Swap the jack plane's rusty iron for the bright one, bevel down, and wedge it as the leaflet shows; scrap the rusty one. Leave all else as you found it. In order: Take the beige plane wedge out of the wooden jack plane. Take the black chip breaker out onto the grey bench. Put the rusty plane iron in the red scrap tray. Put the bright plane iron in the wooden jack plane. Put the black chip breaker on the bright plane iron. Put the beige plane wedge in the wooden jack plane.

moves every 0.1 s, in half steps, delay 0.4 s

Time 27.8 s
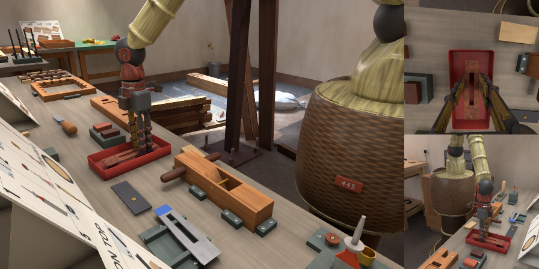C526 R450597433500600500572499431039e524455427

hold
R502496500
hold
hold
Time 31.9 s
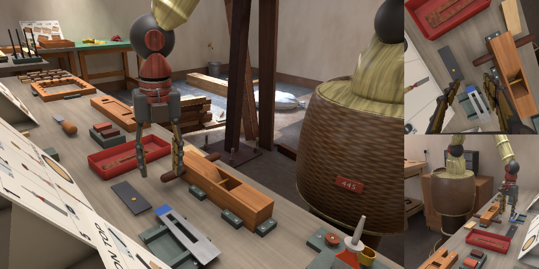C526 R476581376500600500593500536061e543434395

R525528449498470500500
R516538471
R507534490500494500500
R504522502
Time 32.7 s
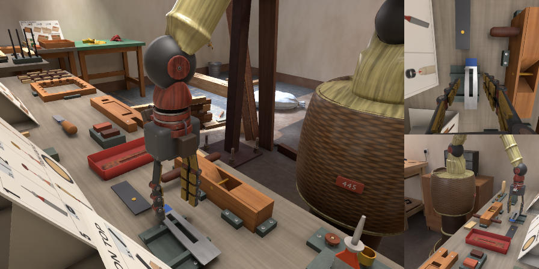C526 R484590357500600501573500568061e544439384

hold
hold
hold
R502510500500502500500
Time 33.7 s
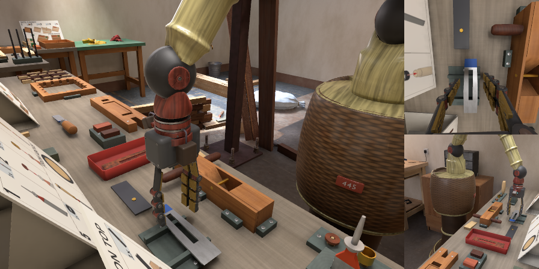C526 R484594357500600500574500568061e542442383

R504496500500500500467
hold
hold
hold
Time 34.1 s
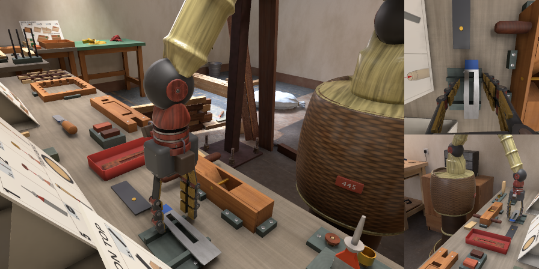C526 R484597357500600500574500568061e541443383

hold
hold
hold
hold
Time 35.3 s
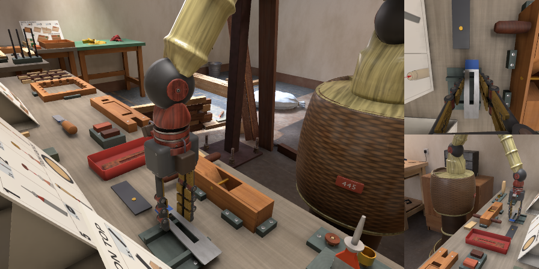C526 R484593357500600500574500568039e543441383

R515428585526496530500
R515432585528498530500
R515440585528498530500
R515446583528498532500
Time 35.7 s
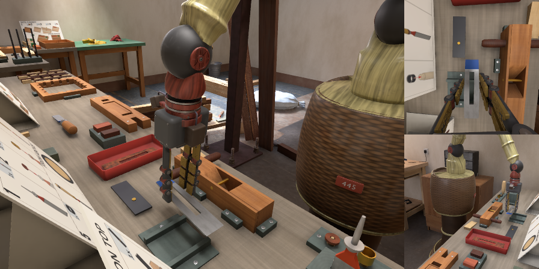C526 R486580368486599510573503568039e555428389

R515450585528498532500
R517456585526498532500
R517464583526496530500
R515476573524498528500
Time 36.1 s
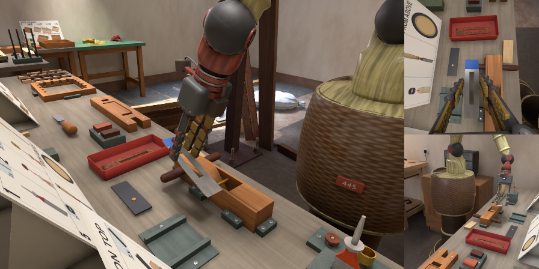C526 R489568385466590526570505571039e571422395

R511498543515498519500
R509518515507500508500
R504520500
R502512498
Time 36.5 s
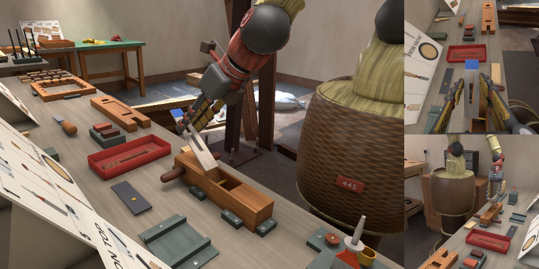C526 R492560403446573542567507574039e583424400

hold
hold
hold
hold
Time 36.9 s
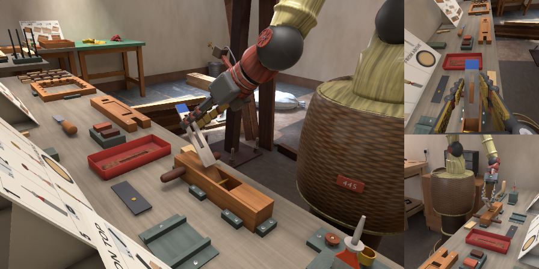C526 R493564405444570544567507574039e582428399

hold
R506506496
R510514495
R512516495
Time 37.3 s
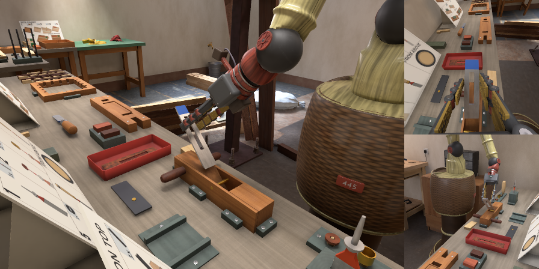C526 R493564405444570544567507574039e582428399

R512510495500502500500
R510508495502506496500
R508508495506512492500
R504508494509514489500
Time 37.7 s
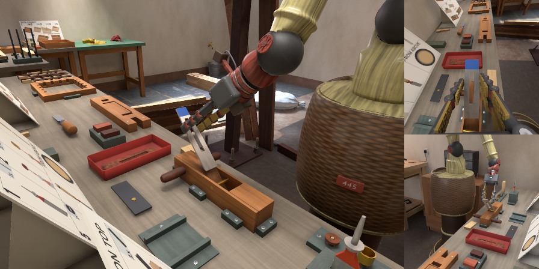C526 R494566404444570544567507574039e581429398

R507512490509512489500
R511516489506508492500
R515518487
R517522483
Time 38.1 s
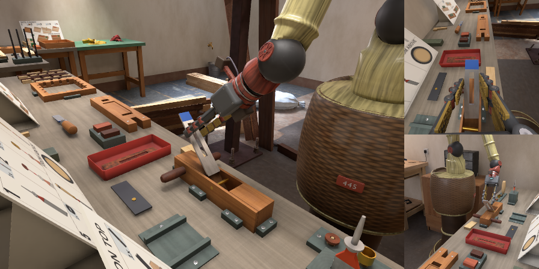C526 R495569403450571551572501569039e576431394

R519524481500500498500
R519528481
R517528481
R515522485
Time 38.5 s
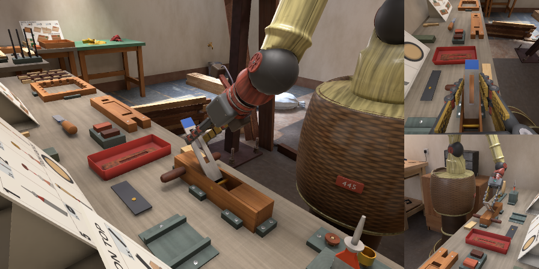C526 R497573400454570554575497566039e573434389

R513516489
R513512491498500500500
R510510493
R506506496
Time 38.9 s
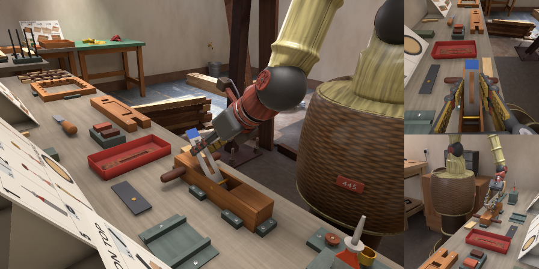C526 R500579396455571555575496566039e571438385

hold
hold
R502496500
hold
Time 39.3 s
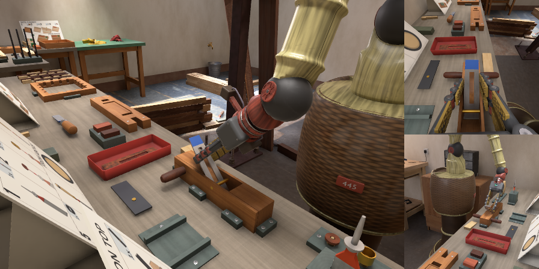C526 R502582394455571554575497566039e571440384

hold
hold
R502496500500500500522
hold
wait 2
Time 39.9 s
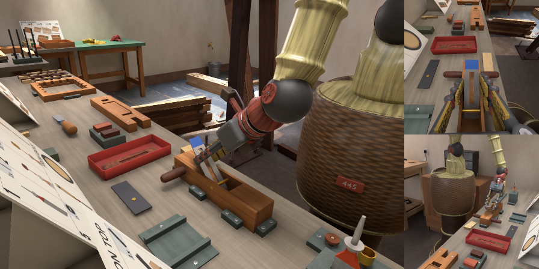C526 R502582394455571555575497566039e570440384

hold
R502498502
R502498502
hold
R504492496
R513480487
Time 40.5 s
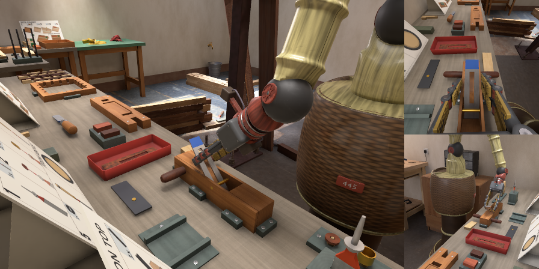C526 R502582394455571554575496566061e570440384

R511464479496500498500
R496448476491500491500
R465440482483502487500
R430440494477504481500
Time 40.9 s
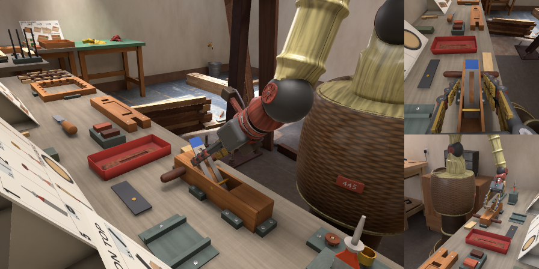C526 R502581393455571554575496566062e571439383

R406450502471504478500
R395460506469502476500
R397476506469502476500
R399498506469502476500
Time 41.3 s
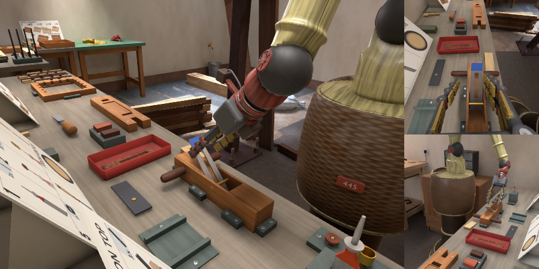C526 R497570389462580547575497566062e572429388

R404522504469502478500
R410546504471502480500
R416560505473502480500
R420568505473502480500
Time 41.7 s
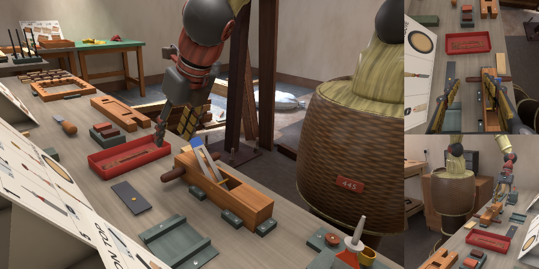C526 R476566390478593529576498565062e558425395

R426570503475502482500
R440574502479500487500
R462570500484500493500
R484556499492500498500
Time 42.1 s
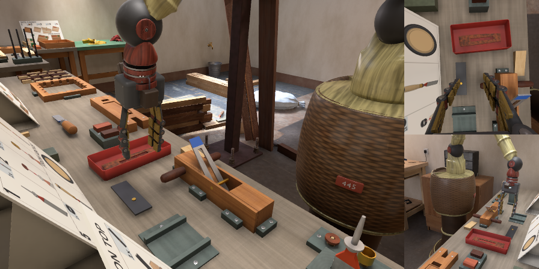C526 R457577390493599511577498563062e538438400

R500536500
R508518499
R506506498
hold
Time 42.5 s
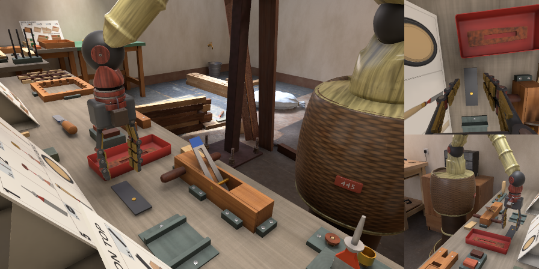C526 R447592391501600500578500563062e525453403

R502498500
hold
hold
R504510500
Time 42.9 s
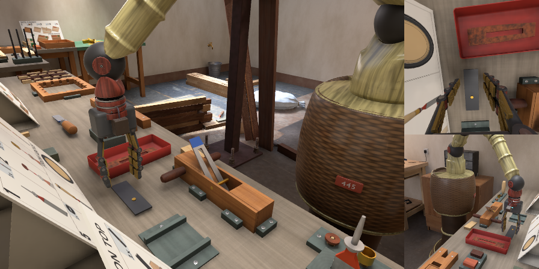C526 R447594391500600500578500563062e524455403

R504524500
R504532500
R502524498
R502512498
hold
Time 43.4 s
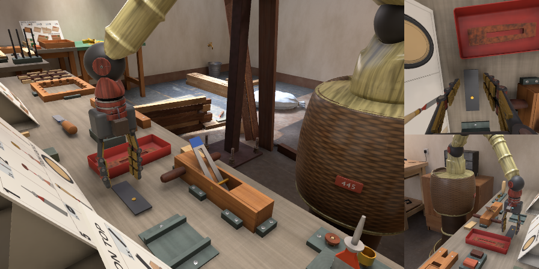C526 R447597391500600500578500563062e524457403

hold
R504496502500500500471
hold
R502496500
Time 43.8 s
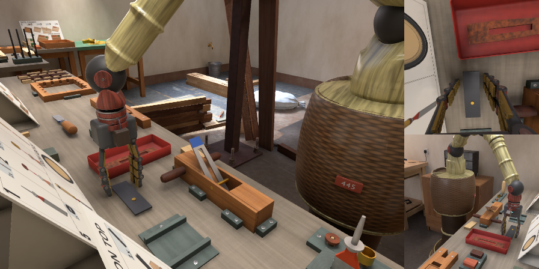C526 R447601390500600500578500563062e522459402

hold
hold
hold
hold
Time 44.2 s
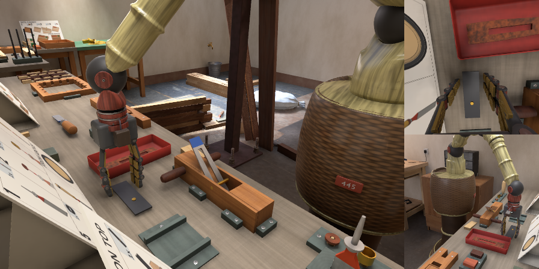C526 R447601390500600500578500563062e522460403

hold
hold
hold
hold
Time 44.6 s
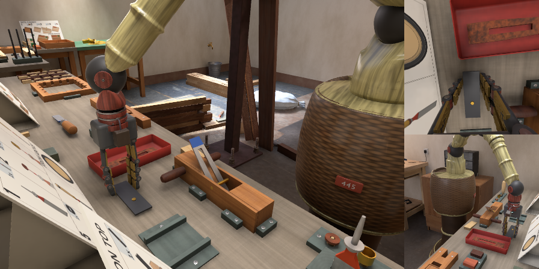C526 R447601390500600500578500563043e522459402

hold
R502478500
R506456502502500502500
R516428505506498506500
R531414510509498513500
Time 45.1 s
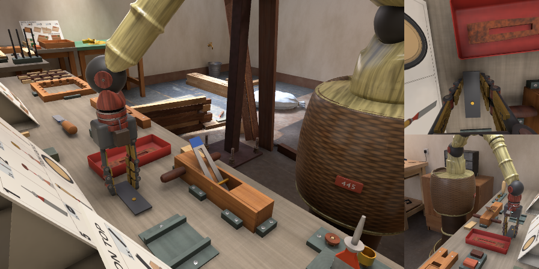C526 R447601390500600500578500563043e522459402

R547404513513498517500
R555402515517498519500
R559402518519498519500
R559404518521498521500
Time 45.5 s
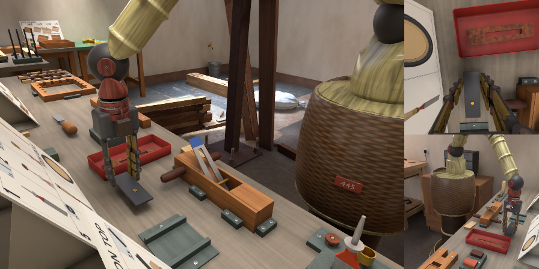C526 R450590391495600503577501564043e529449402

R559404520521498521500
R559404518519498521500
R559404518519498519500
R561408518521500521500
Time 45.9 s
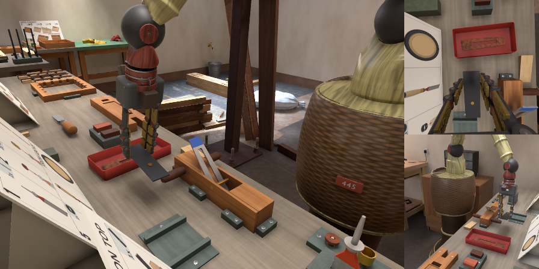C526 R461571395480597515575505565043e547430401

R565426520523500523500
R571454522524498526500
R573500523524498528500
R571538520522498527500
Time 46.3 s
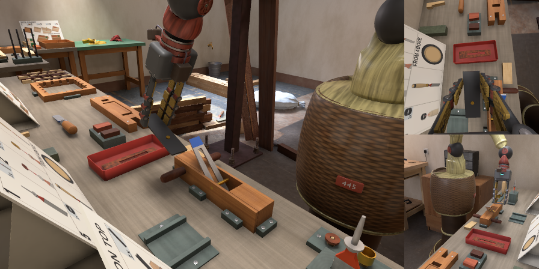C526 R475551399463588529573508568043e568418402

R563564518521498523500
R551566511517498519500
R532556504
R518540499
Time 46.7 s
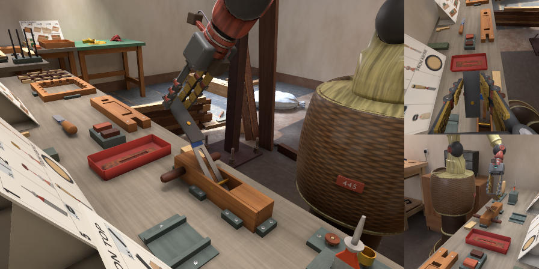C526 R487552403449576540571510570043e584420402

R506520500
R504508500
R502498500500498500500
hold
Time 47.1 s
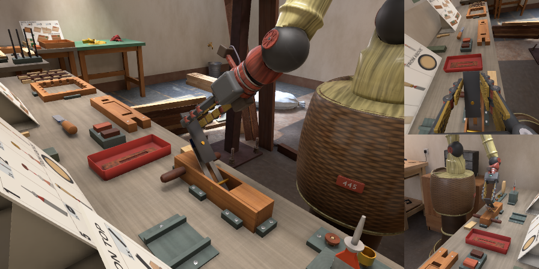C526 R494563404442568546569511571043e584429399

hold
R506506496
R508516495
R512518493500502500500
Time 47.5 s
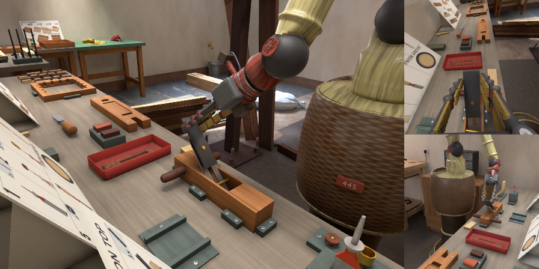C526 R494565404442568545569511572043e583430399

R512512495500502498500
R510508495504506494500
R506506494507512490500
R506510492509514489500
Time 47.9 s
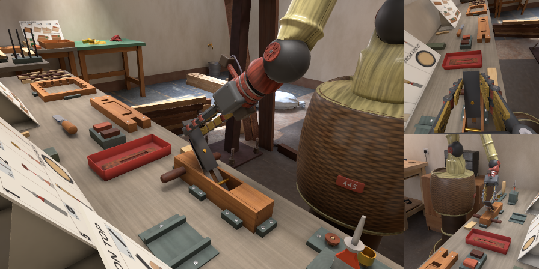C526 R495568403442568546569511571043e582432397

R508510493509510491500
R511512491504506494500
R515516489502504498500
R517522485502502498500
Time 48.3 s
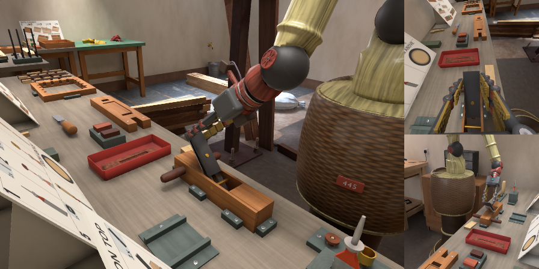C526 R497570401450569552574504567043e577433393

R517524481
R517526481
R519526481498498498500
R517522485
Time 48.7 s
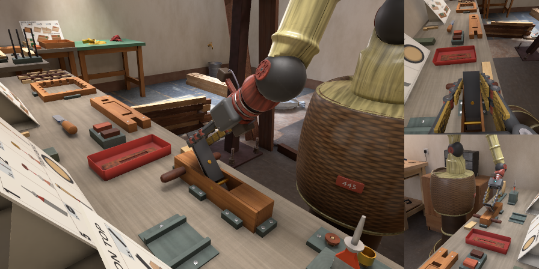C526 R498574398453569556577501564043e574436388

R513516489
R510512493
R510510493
Re508518500
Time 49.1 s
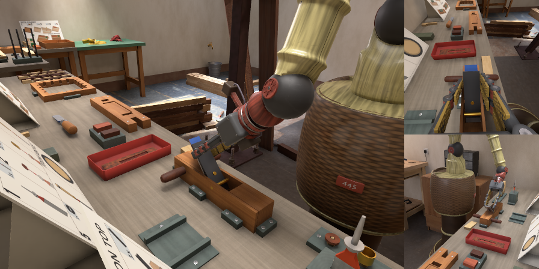C526 R502580395454569555577500564043e573440385

Re508514504
R504500500
hold
hold
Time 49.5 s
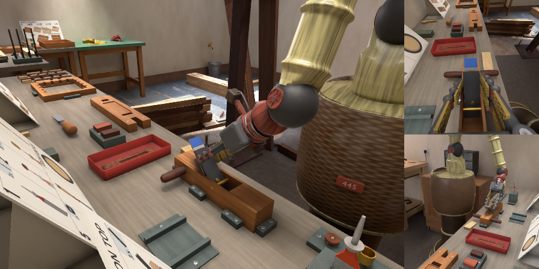C526 R503582393454569556577500564043e572442383

R502496500500500500500
hold
hold
hold
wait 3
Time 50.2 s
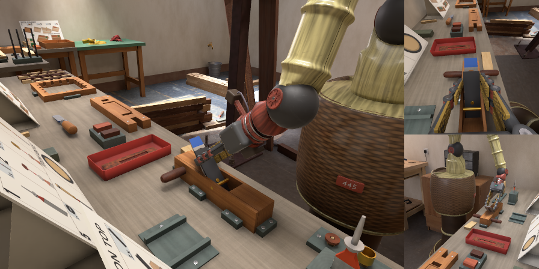C526 R503582393454569556577500564043e573442384

hold
R502496502500500500519
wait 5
R502498500
hold
R502496498
R511486491498500500500
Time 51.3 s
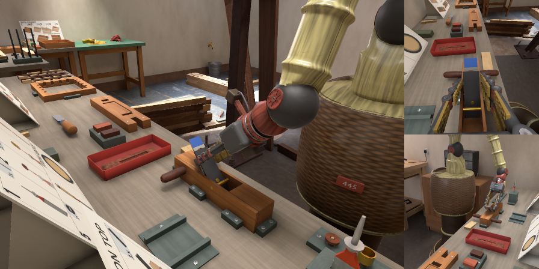C526 R503582393454569556577500564053e573442384

R519470483498500498500
R519450491492500494500
R511436511489500489500
R493428542481502485500
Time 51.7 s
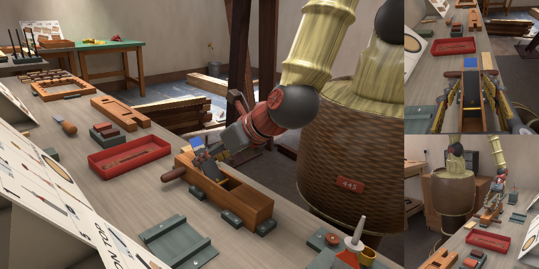C526 R503582392454569556577500564062e574442384

R480430567477502481500
R469432580473502478500
R469440582473502476500
R469458582473502476500
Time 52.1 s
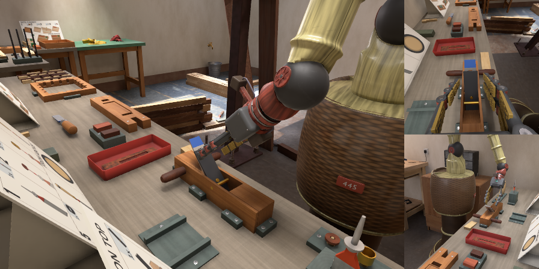C526 R506571394458576550577500564062e580430391

R471484584473502476500
R473518582473500478500
R473546580475500478500
R477566575477500481500
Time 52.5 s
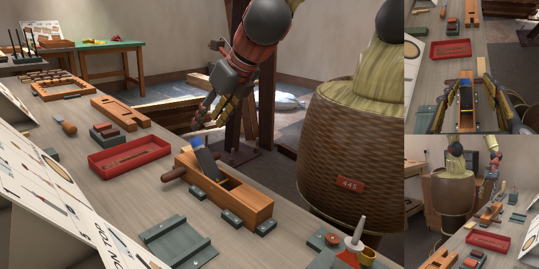C526 R500560408470588536577500563062e581416406

R478572569477500483500
R482576567479500483500
R482574563481500485500
R487574551485500487500
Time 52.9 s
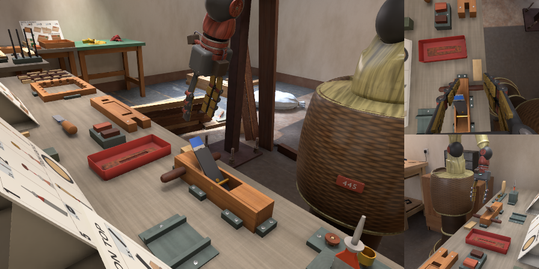C526 R494565424485597519578500563062e565416416

R492570534489500491500
R497556516
R502538504
R504518500500500502500
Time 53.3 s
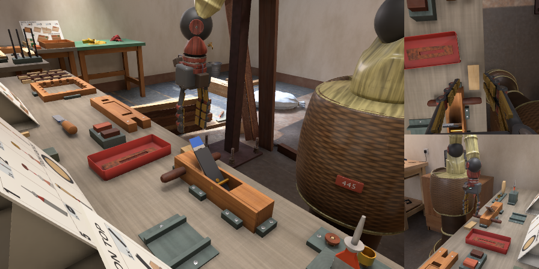C526 R489581437497600504578500563062e548427428

R502506500
hold
hold
hold
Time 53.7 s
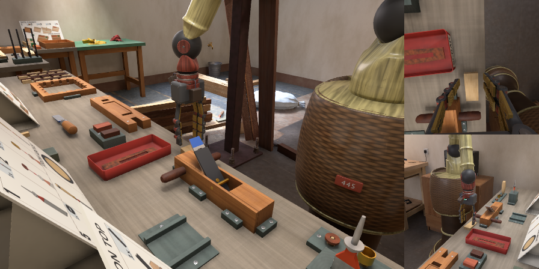C526 R488593440501600500578500563062e542434431

R504500498
R504512498
R504524500
R504530500
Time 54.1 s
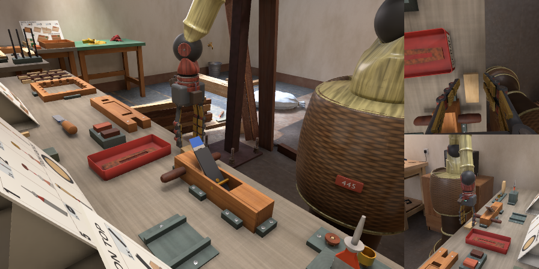C526 R488593441500600500578500563062e541435431

R502524500
R502512500
R502502500
hold
